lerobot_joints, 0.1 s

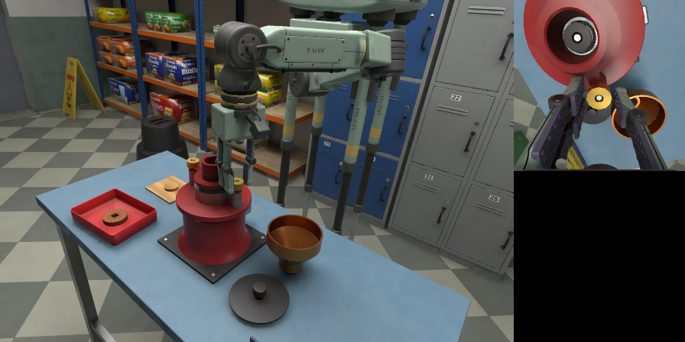R joints -61 111 89 85 69 93 -95, 761 163 198, 0 0 -100, -94 33 0, 34. Torso joints 607. Camera 1177 531 512, -70 -54 -47, -63 78 5
{"j1.pos": -61.4, "j2.pos": 110.9, "j3.pos": 89.1, "j4.pos": 84.6, "j5.pos": 69.4, "j6.pos": 92.5, "j7.pos": -94.7, "grip.pos": 28, "t1.pos": 607.0}

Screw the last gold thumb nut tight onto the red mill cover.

{"j1.pos": -61.4, "j2.pos": 111.5, "j3.pos": 89.9, "j4.pos": 84.7, "j5.pos": 68.9, "j6.pos": 91.9, "j7.pos": -125.6, "grip.pos": 28, "t1.pos": 608.1}
